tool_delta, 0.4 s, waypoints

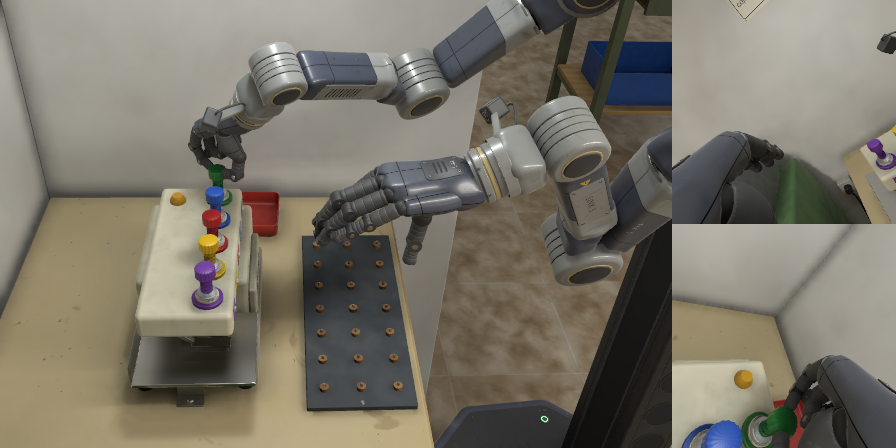R -160 672 974, -1 100 -1, -78 0 62, 11, tips 17 28 106, 18 65 108, 6 44 65, -9 40 58, -21 40 53. L 55 523 641, -47 88 -7, 87 47 13, 96, tips 15 12 123, 21 -106 124, 4 -106 125, -13 -107 122, -28 -104 102. Base. Camera 1661, 2 62 79, 100 -4 0

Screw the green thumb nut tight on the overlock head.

R502501500500499512505t500496501i499504500m500500502r500499501l500499501 L500499501500500500500 B500500500
